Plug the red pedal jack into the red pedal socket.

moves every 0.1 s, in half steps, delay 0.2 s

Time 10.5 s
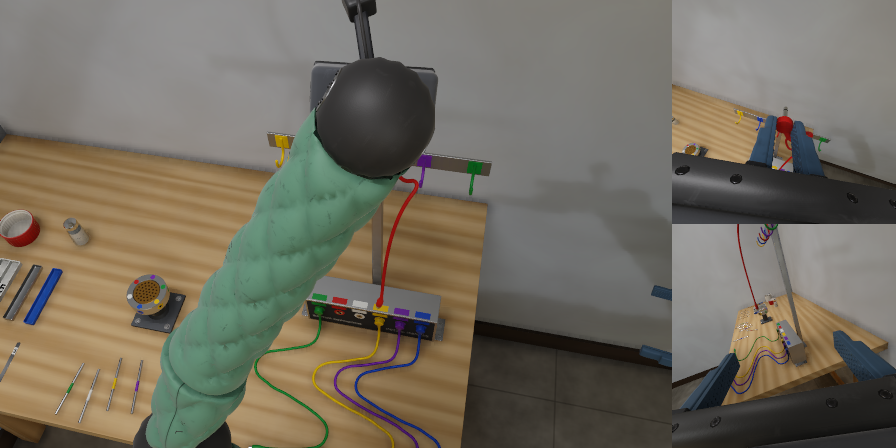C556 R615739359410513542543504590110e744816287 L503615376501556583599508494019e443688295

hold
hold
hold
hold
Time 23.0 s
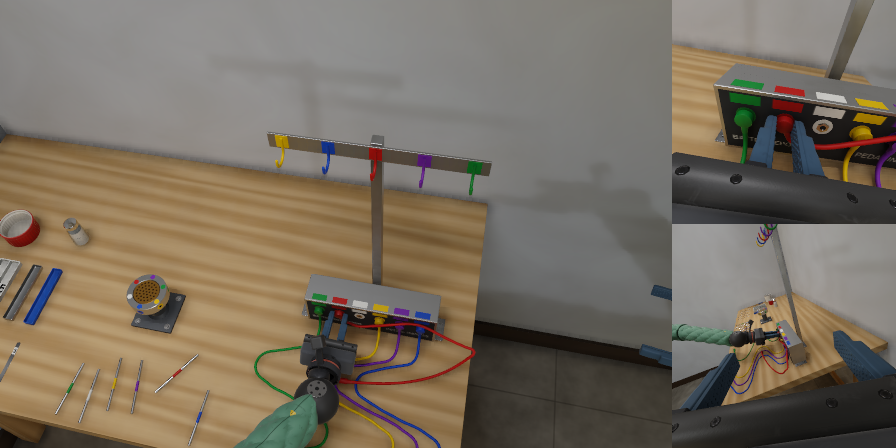C556 R615739360410513542543504590110e744816287 L484806398519526595597508478019e403757247

L501496496
hold
L503496497
L501496487
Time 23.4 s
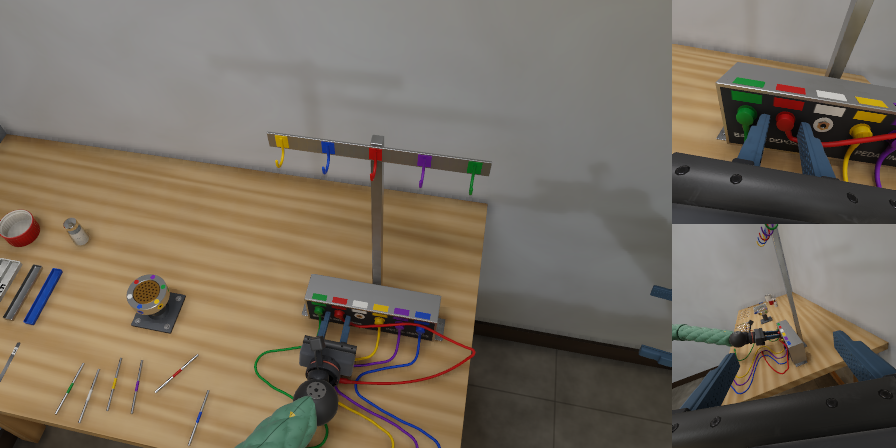C556 R615739359410513542543504590110e744816287 L484806397519526595597508478034e403757246

L496492474
L490482453
L488470435500500502536
L486452429
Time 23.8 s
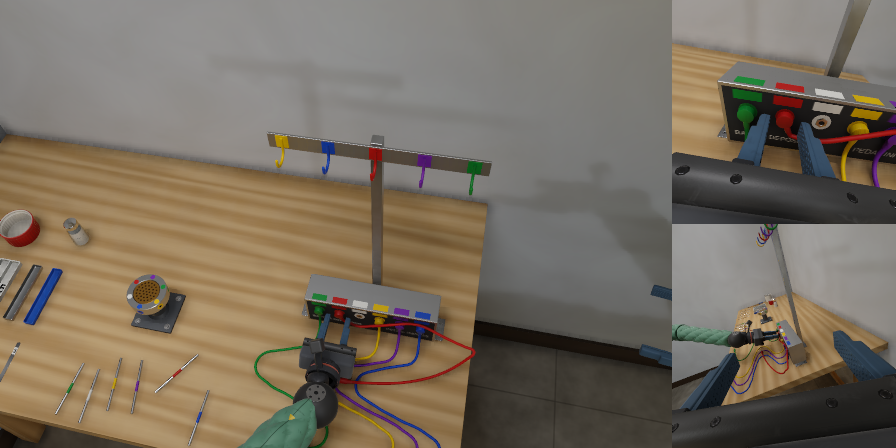C556 R615739360410513542543504590110e744816287 L483805393519526595597508478034e401755241

R501498498 L487438431
L488436437
L490440443
L492456461
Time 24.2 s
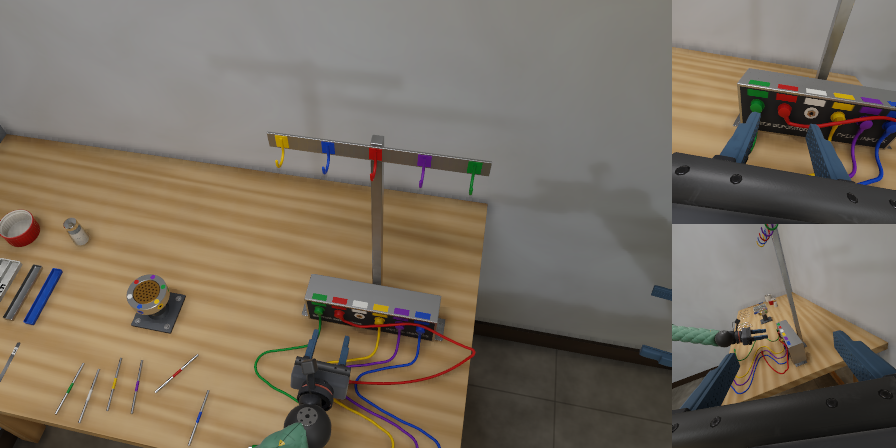C556 R615739359410513542543504590110e744816286 L480795379519526595597509479070e399749225

L496470474
R504498499 L501486487
hold
hold
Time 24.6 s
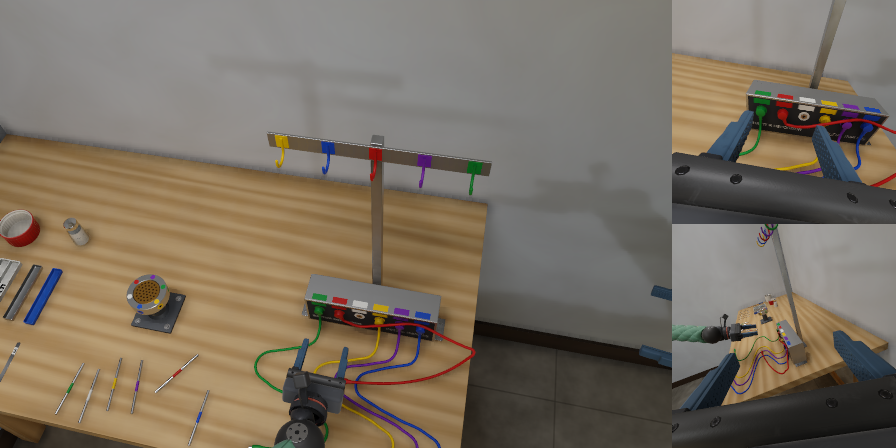C556 R615739359410513542543504590110e744816287 L479787371519526595597509478070e398746218

hold
L501496498
R501498496
hold
hold
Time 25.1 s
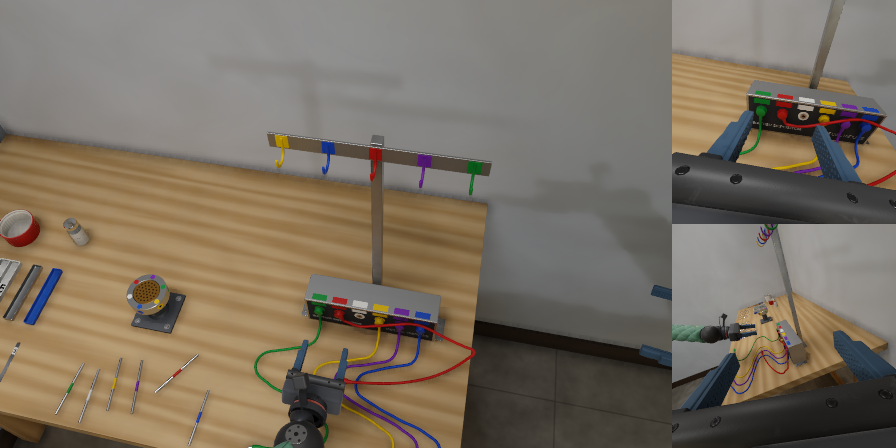C556 R615739359410513542543504590110e744816286 L479787371519526595597509478070e398746217

hold
hold
hold
hold
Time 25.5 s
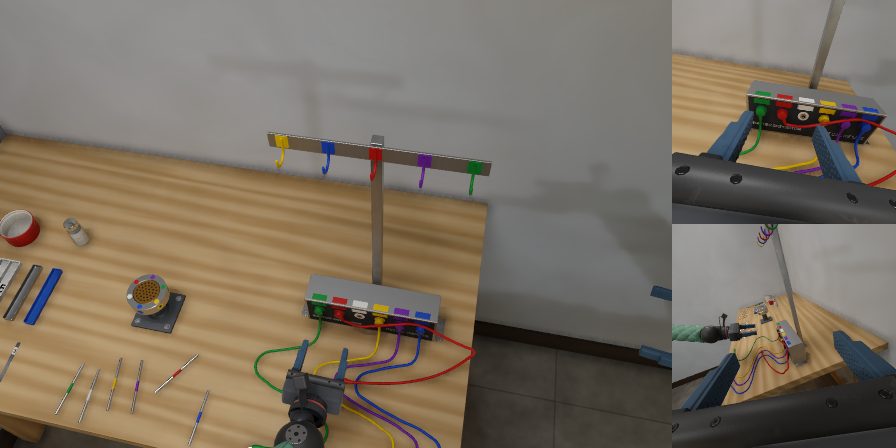C556 R615739359410513542543504590110e744816286 L479787371519526595597509478070e398746217

hold
hold
hold
hold
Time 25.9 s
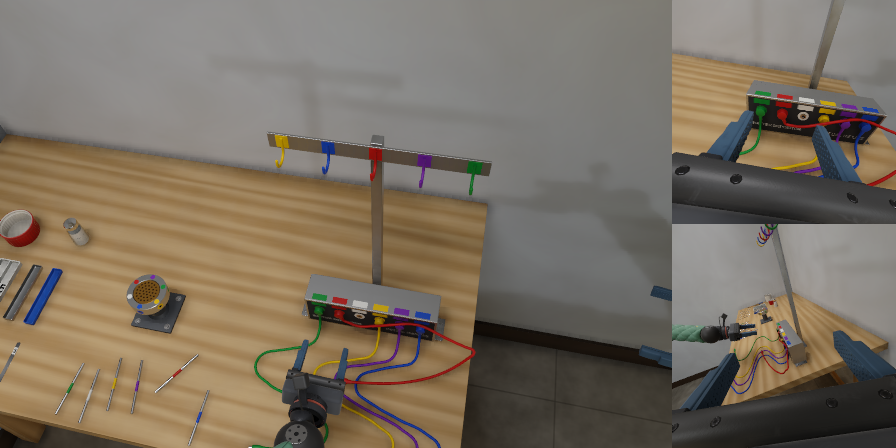C556 R615739359410513542543504590110e744816286 L479787371519526595597509478070e398746217

done
